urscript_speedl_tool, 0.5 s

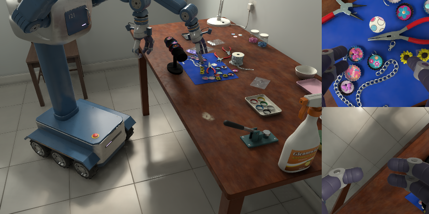R -88 512 1117, 0 100 0, 49 0 87, 30, tips 0 -24 130, 12 23 131, -12 23 131. L 211 610 1321, 35 93 -4, -24 5 -97, 85, tips 0 55 146, 12 -47 146, -12 -47 146. Camera 1411, -1 58 81, 100 2 0

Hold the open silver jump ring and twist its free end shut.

speedl(in_tool([0.000, 0.000, 0.000, 0.00, 0.00, 0.00]), a=5) # right
rq_move(194) # right
set_thumb([0.000, 0.000, 0.000]) # right
set_index([0.000, 0.000, 0.000]) # right
set_middle([0.000, 0.000, 0.000]) # right
speedl(in_tool([0.000, 0.000, 0.000, 0.00, 0.00, 0.00]), a=5) # left
rq_move(158) # left
set_thumb([0.000, -0.026, -0.019]) # left
set_index([0.000, 0.037, -0.028]) # left
set_middle([0.000, 0.036, -0.028]) # left
